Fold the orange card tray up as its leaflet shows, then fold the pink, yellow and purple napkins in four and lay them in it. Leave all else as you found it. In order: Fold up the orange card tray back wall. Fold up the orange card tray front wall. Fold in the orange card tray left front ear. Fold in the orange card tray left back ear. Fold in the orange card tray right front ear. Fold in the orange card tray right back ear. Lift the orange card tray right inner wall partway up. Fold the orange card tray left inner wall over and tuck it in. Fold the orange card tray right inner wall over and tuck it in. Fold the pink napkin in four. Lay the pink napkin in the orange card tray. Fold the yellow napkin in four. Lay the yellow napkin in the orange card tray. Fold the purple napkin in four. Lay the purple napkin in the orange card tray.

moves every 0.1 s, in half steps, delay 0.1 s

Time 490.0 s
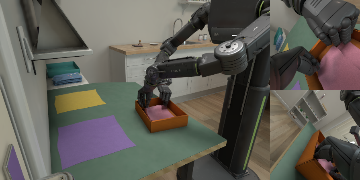C522 R543603448488595471531476408000t512533606i514543605m505538553r492536547l482535543e563543547 L518600440489595471532476408000t512468604i518460605m504460605r489462602l477460592e587530393

Rt500496499i498507500m500499506l501497504 Lt501499499i500493500m499490501r499488501l499488500
R502498500t499490498i496513500r500498507l500499505 Lt501508501i500487501m499488501r500487501l499487500
Ri497513499m500500505r500499504l500499503 Lt501510501i500486500m500490500r501492500l500490500
Ri498509500m500500502 Li500489500m500490500r501493500l500494500
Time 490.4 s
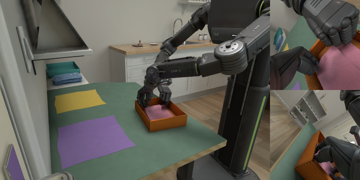C522 R543603448488595471531476408000t512531605i514548605m505537558r492535550l482533546e563543547 L518600440489595471532476408001t512468603i518454605m503453605r489452603l476451592e587530393

Ri499503500m500500502r500500502l500500501 Lt500504501i500496500m500495500l501496500
Rm500500502l500500501 Lt500501500
Li500501500
Rt500501500r500500501l500500501 Lt500499500
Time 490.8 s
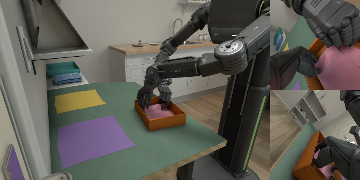C522 R543603448488595471531476408011t512523604i513556605m505537562r492534554l482533549e563543547 L518600440489595471532476408019t513476604i518445605m503445605r490445603l477444592e587530393

R502498500m500500501r500500501
Lm500501500
R502490500l501500501 L502494500
R502472500 L504484499
R502452502502500500500 L503470493502500500500
R501442504508500499500 L503456483510500498500
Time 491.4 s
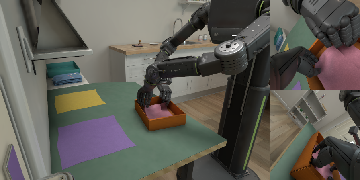C522 R543600448488595471531476408010t512524604i513556605m505537562r492534555l482533550e563542548 L518599440489595471531476408017t513476605i518445605m503446605r490445603l477444592e587530393

R499440508516500497500 L503448471516500499500
R498442511522500496500 L504444465520500499500
R496442511524498496500 L506442463522500498500
R496442511522498496500 L506442463522500498500
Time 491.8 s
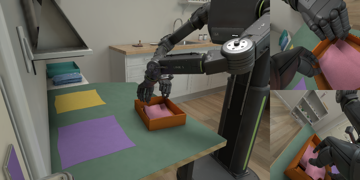C522 R542590450489597480531484406010t512524604i513556605m505537562r492534555l482533550e559538549 L518590436490597480531484406017t513476605i518445605m503446605r490445603l477444592e589528386

R496442511522498496500 L506442463522500498500
R498442511522498496500 L506444463522500498500
R498448511520500499500 L505450469520500499500e515486469
R499466506514500500500 L505468479
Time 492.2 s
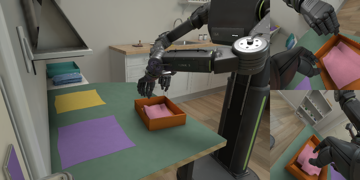C522 R541580452491599492532495405010t512524604i513556605m505537562r492534555l482533550e554532549 L518580430491599493531496405017t513476605i518445605m503446605r490445603l477444592e593526379

hold
hold
hold
R500512478501500504500 L505516515510500500500t500498500i500501500m500502500r500503500l500502500
